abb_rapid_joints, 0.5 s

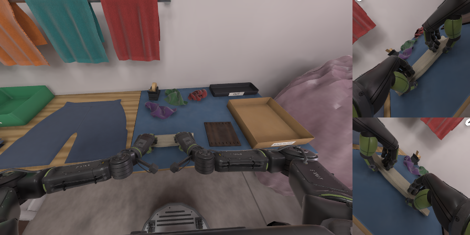R joints 51 39 -90 126 -8 -69 80, 423 -32 809, 36 15 -92, 86 32 39, 16, tips 15 31 125, 21 62 125, 4 62 125, -13 63 122, -28 65 109. L joints 45 51 -83 131 -6 -62 77, 421 97 809, 35 -13 -93, -87 31 -38, 21, tips 15 -29 125, 21 -65 126, 4 -65 125, -12 -64 122, -28 -66 109. Torso joints 374. Base. Head -3 46. Camera 102 -4 1344, 69 -4 -72, -5 -100 0
T_ROB_R: MoveAbsJ [50.6,38.5,-89.7,126.2,-7.8,-69.4,79.9], vmax, fine, tool0;
T_ROB_R: g_MoveTo 15.9;
T_ROB_R: Set_thumb [15.0,31.4,124.7];
T_ROB_R: Set_index [20.9,62.4,125.3];
T_ROB_R: Set_middle [4.2,62.1,125.4];
T_ROB_R: Set_ring [-12.8,62.9,121.7];
T_ROB_R: Set_little [-28.1,64.9,109.2];
T_ROB_L: MoveAbsJ [45.2,50.7,-83.3,130.5,-6.4,-62.4,76.6], vmax, fine, tool0;
T_ROB_L: g_MoveTo 20.7;
T_ROB_L: Set_thumb [15.3,-29.1,124.6];
T_ROB_L: Set_index [20.9,-65.0,125.6];
T_ROB_L: Set_middle [3.9,-64.6,125.4];
T_ROB_L: Set_ring [-12.4,-64.3,121.9];
T_ROB_L: Set_little [-27.9,-66.5,109.3];
Set_torso [374.2];
Set_base [0.0,0.0,0.0];
Set_head [-2.9,46.1];

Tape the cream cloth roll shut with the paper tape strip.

T_ROB_R: MoveAbsJ [50.7,38.5,-89.5,127.0,-7.4,-70.1,79.6], vmax, fine, tool0;
T_ROB_R: g_MoveTo 19.6;
T_ROB_R: Set_thumb [15.1,27.2,124.7];
T_ROB_R: Set_index [20.9,65.9,125.2];
T_ROB_R: Set_middle [4.1,66.7,125.5];
T_ROB_R: Set_ring [-12.8,66.9,121.7];
T_ROB_R: Set_little [-27.5,68.9,109.2];
T_ROB_L: MoveAbsJ [45.4,50.9,-83.2,131.3,-6.1,-63.0,76.3], vmax, fine, tool0;
T_ROB_L: g_MoveTo 22.3;
T_ROB_L: Set_thumb [15.3,-26.5,124.7];
T_ROB_L: Set_index [20.9,-67.0,125.5];
T_ROB_L: Set_middle [3.9,-67.0,125.4];
T_ROB_L: Set_ring [-12.4,-67.4,121.8];
T_ROB_L: Set_little [-27.8,-69.4,109.3];
Set_base [0.1,-0.1,0.0];
